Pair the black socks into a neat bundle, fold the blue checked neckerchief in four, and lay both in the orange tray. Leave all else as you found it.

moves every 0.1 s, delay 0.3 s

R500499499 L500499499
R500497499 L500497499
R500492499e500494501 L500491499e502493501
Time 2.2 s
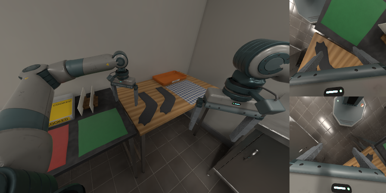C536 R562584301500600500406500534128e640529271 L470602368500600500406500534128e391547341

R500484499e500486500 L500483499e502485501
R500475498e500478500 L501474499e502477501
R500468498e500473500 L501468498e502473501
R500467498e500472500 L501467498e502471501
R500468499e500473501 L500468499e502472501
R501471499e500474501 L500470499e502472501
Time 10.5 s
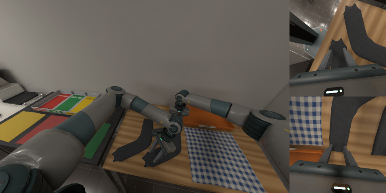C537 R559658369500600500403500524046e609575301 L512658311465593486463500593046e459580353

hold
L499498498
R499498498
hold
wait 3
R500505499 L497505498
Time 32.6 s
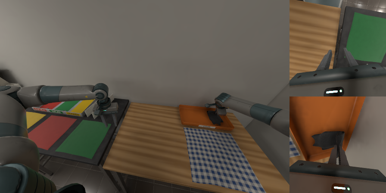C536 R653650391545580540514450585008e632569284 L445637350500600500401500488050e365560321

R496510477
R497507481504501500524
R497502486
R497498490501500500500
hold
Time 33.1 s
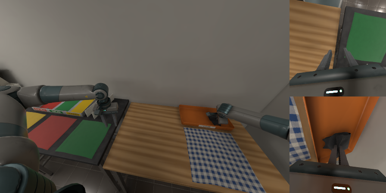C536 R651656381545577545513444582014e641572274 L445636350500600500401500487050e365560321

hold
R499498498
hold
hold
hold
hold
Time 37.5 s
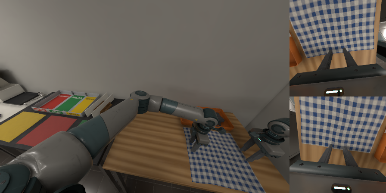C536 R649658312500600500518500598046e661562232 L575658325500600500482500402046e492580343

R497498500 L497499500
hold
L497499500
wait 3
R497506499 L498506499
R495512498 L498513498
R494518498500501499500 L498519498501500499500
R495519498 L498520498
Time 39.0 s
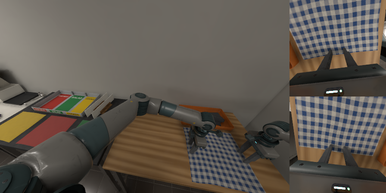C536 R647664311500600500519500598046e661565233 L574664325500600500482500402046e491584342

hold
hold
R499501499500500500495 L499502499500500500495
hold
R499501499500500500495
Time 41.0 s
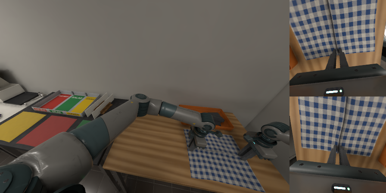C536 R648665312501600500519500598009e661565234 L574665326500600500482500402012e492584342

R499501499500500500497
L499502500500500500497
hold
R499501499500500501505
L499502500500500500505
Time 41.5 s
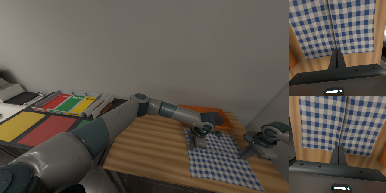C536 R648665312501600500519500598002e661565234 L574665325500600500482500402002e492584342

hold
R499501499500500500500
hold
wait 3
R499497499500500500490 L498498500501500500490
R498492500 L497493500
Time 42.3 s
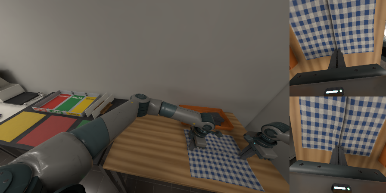C536 R648665312500600500519500598002e661565234 L574665326500600500482500402002e492584342

R497483500 L497484501
R496474502 L496475502
R495466502 L495466502
R494460503 L494461503
R492456506 L492456505
R490452510e498481508 L490453509e496482506
R486450516e496479515 L486450515499500500500e485470511
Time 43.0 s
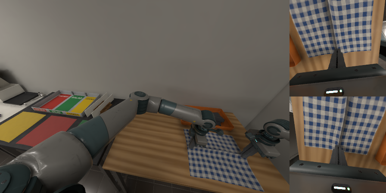C536 R647659312500600500519500598002e661563233 L573659326500600501482501402002e491581343

R481449523 L480450522e479468513
R476452529500499500500 L475451529e475468514
R472454534 L472455533e472473513
R470457537 L470458536500499500500
R469459539 L469460538
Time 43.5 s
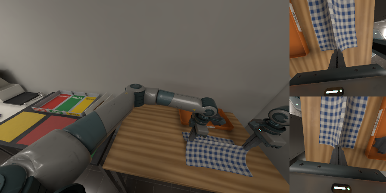C536 R643642317500600500519500598002e660556235 L570642330500600501482501402002e486570347

R469461539 L468461538
R469463538 L469463537
R470473531504499499500 L470473529504500500500
R472486520508499498500 L472486519508499499500
R479507503514500497500 L478507502514499498500
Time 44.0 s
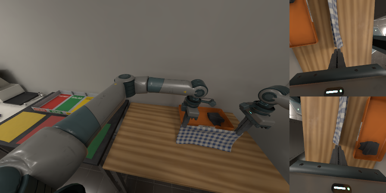C536 R633626330500600500518500598002e656549249 L559626344500600500482500402002e474561352

R485524486517500497500 L485524486517500498500
R490537473519500498500 L490536473518500497500
R492541466518500498500 L492541466518500497500
R492542462517499498500 L492543462516500497500
R491541460516500498500e515524450 L492542460515500497500
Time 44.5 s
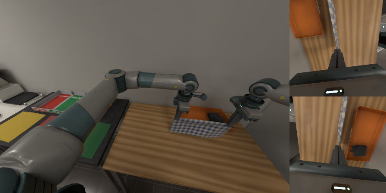C537 R624623337503599511517489598002e655548251 L550623350502599512483512402002e465557354

R490541459515500498500 L491542459514500497500
R490541458514500498500 L491541458514500498500
R491541457514500498500 L492541458514500498500
R491540457514499498500 L492541458514500498500
R491539457514499498500 L492540457513500497500e539532482
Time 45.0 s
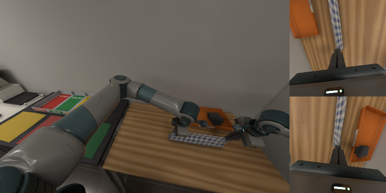C536 R621639324506594533517467593002e662557232 L547639337505594533484533407002e469565353

R491536458513500498500 L492537457512500497500e546519479
R491532459511500498500 L492532458510500498500e550505478
R492527461508500498500 L492527461508500499500e548503477
R493520468506500499500 L493521468506500499500e538506480
R494514475504500499528 L494515476504500499528
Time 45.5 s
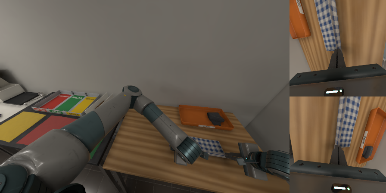C536 R618655308509587549515450585002e664568214 L545654321508587549485550415002e483577348

R495505485 L495506485
R497497492 L497498491
R497498493 L497499492
hold
hold
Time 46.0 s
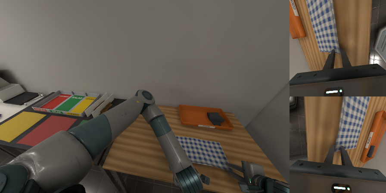C536 R616662298511582557514442580029e663572204 L543662311510581558487558420028e496578341

hold
hold
L499499500500500500500
hold
hold
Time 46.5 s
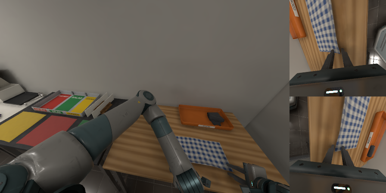C536 R616661296510582556514443581030e663572203 L542661309510582557486558420030e497579341

hold
R499496498 L499497498e503495499
R498493496 L498495497e507488498
R497486492500501500500 L498490493e512479497
R497481491499504499500 L497486490499499500500e513479495
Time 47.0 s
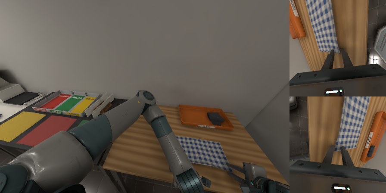C536 R616661296510582556514443581030e663572203 L542661309510582557486558420030e497579341

R496476499495514498500 L499478489496493499500e508479498
R495475511490526496540 L501474489493484497540e506474500
R495477524485536495540 L505474494489475494540e498478504
R494480532482542495540 L509477498486469492540e491482508
R492483536481544495529e472500627 L513482501485465489529e489483509
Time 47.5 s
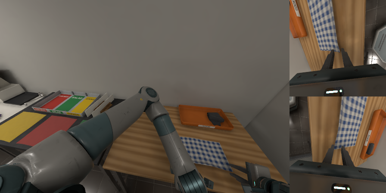C536 R615656295515583554520444581031e663571203 L542657307508583556489556418030e501573340

R488484538481545496500 L518486502486463487500e488490508
R484487539480545498500 L523489501488462485500e491499505
R480490540480544501500e453489596 L527492500490462484500e493507504
R476493541479544503500e451484586 L529495501491462483500
R473494542480543505500e449478578 L532497501493462482500
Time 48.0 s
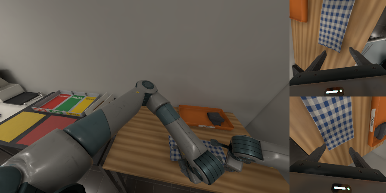C536 R614650306539590518559461570099e657572243 L547650305499591542531540414099e499565341

R471496543481544507500e449480568 L534499500495462481500
R469497545482543510500e449492559 L536501500497462481500
R467501545484543512500e449507552 L539505498500463482500
R465505545485541513500 L542508498501464482500
R462513540488536512500 L542514497502470485500
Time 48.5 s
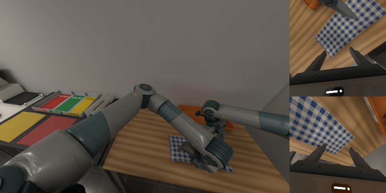C536 R605649322531591471592480533099e640567276 L559648305501595531576520438099e497570342

R461519534491528510500 L539517497502478489500
R466520524495519508500 L531516496502486493500
R474517515497512505500 L522513497502492495500
R484511507 L513507497
L506503498501498498500
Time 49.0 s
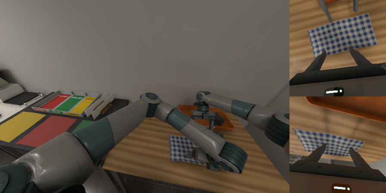C537 R592652338496585447599497488099e621572293 L575653305506594534597503475099e504579335

hold
R498500500
hold
hold
R498504497 L499505501
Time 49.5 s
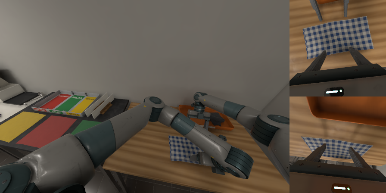C536 R587656341489584446598500480099e614577297 L579655304507593536598500480099e508582332

R497509495500499500500 L500511502500499500500
R496515492 L500517504500498500500
R495517491500498500500 L501520505
R496517490 L501519505499498500500
R496514491 L500516504
R497510492 L500511503
R498506495 L499507502
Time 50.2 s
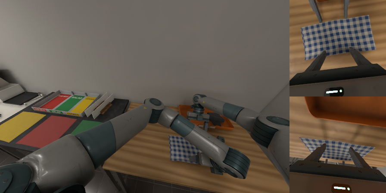C536 R586660340490584446598500481099e614579297 L580660305506593536598500482099e508584331

hold
hold
hold
R499502498500500500492 L499502501500500500492
hold
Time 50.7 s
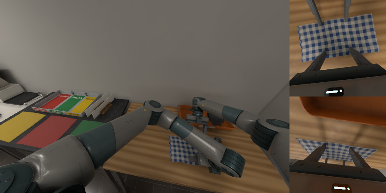C536 R586664338490584446598500482099e615581296 L580664307506594535598500483099e508587331

R499502498500500500492 L499502501500500500492
hold
R498502499500500500492 L499502500500500500492
hold
R498502499500500500492 L499502500501500500492
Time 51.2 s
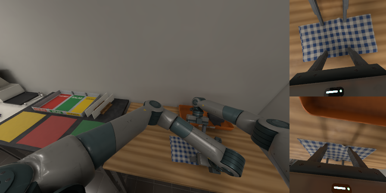C536 R586664338490584446598500482086e616581296 L580664307506594535598500483086e508587331

hold
R499502499500500500492 L499502500500500500492
hold
R499502499501500500492 L498503500500500500492
hold
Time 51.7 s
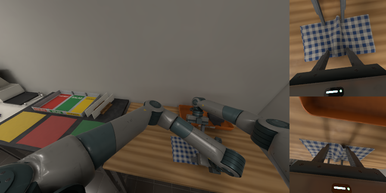C536 R586664338490584446598500482070e615581296 L581664307506593535598500482070e508587331

R499502498501500500492 L498502500500500500492
hold
R499502499500499500492 L499503500500500500492
hold
R499502499500500500492 L499502500500500500492
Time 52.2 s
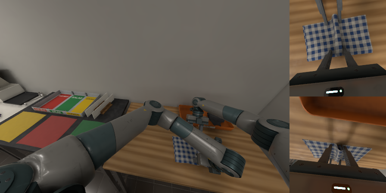C536 R586664338490584447598500482047e616581296 L581664307506593536598500482047e508587331

hold
R498502499500500500492 L498503500499500500492
hold
L498503500500500500492
hold
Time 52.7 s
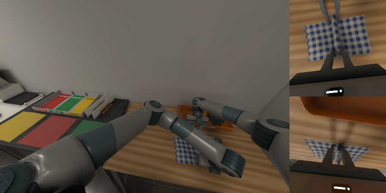C536 R586664338491584447598500482031e616581296 L581664307506593536598500482031e508587331

L499502500500500500493
hold
L499503500500500500496
hold
L498503500500500500497
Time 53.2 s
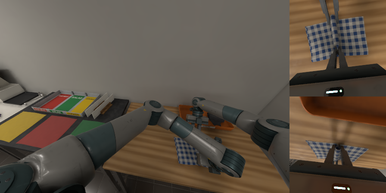C536 R586664338491584446598500482024e615581296 L580664307506593535598500482009e508587331

hold
R499502499
R499499501
R500497505
R501496511
R502496517
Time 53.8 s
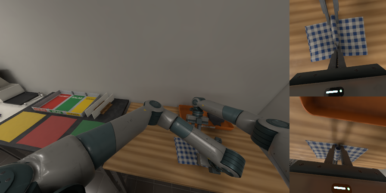C536 R586664338491584446598500482024e615581296 L581664307506593535598500482003e508587331

R501497515
hold
hold
hold
hold
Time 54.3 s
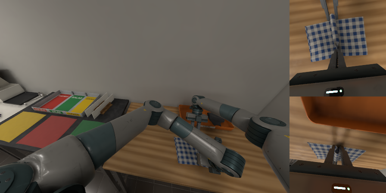C536 R586663342490584446598500482023e612581298 L580664307506593535598500482003e508587331

R499499500500500500492
hold
R499499499500500500493
hold
R499499499500500500497
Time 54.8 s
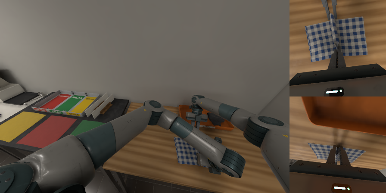C536 R587663343491584446598500483015e610581299 L580664307506593535598500482003e508587331

hold
R499499499500500500497
hold
hold
hold
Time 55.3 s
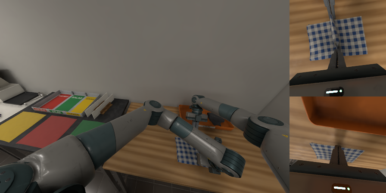C536 R587663343490584446598500483002e610581299 L580664307506593535598500482003e508587331

R499495500 L498498500
R499490500 L498493500
R499482500501500500500 L498484500499500500500
R499474499 L499474500
R499466498 L499465499499500500500
R499460498501501500500 L499459499498500500500
R501454500502502500500 L498453502498502501500
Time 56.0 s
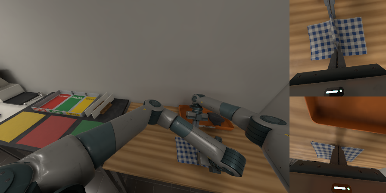C537 R586660343491584447598500483002e611580298 L580662307506594535598500482003e508586331

R503450502502505500500e512468496 L498448506498505501500
R508448506503511502500e514462495 L497446513499511503500
R513449509503517503500e516467492 L495448520499517504500
R518455512504522504500e519475488 L494454527499521505500
R520463513504525505500 L494463530500524506500
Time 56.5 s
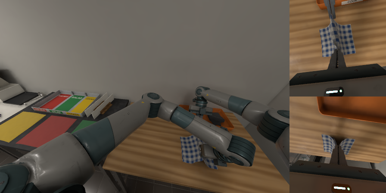C536 R587644343489585449598501480002e616571297 L580646308507594533598500480003e507577334

R521469514504526505500 L494469532501525506500
R521473515504527504500 L494473532501526506500
R521475515505527504500 L494475533502526506500
R520477516505526504500 L494477534502526506500
R520478518506526504500 L495479537503526506500
